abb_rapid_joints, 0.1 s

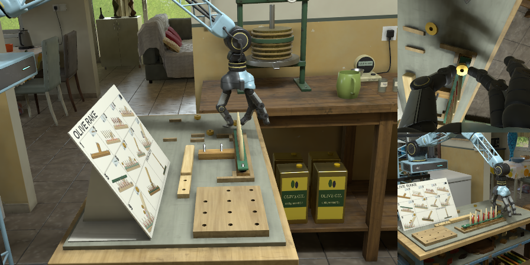R joints -16 64 -6 68 7 50 -4, 876 196 90, -1 0 -100, 97 23 -1, 21, tips 0 -27 176, 30 95 176, 0 18 178, -30 95 176. Torso joints 675. Base. Camera 835 -1228 565, -6 94 -34, 100 5 -5
MoveAbsJ [-16.4,63.7,-5.7,67.5,7.1,49.8,-3.8], vmax, fine, tool0;
g_MoveTo 21.5;
Set_thumb [0.0,-27.1,175.9];
Set_index [30.3,94.8,176.0];
Set_middle [0.0,17.6,177.8];
Set_ring [-30.3,95.1,176.3];
Set_torso [674.7];
Set_base [0.0,0.0,0.0];

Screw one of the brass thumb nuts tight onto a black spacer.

MoveAbsJ [-16.5,63.6,-5.7,67.7,7.1,49.5,-3.7], vmax, fine, tool0;
g_MoveTo 6.6;
Set_thumb [0.0,-17.6,173.0];
Set_index [30.3,95.4,176.2];
Set_middle [0.0,2.8,171.9];
Set_ring [-30.3,94.6,176.6];
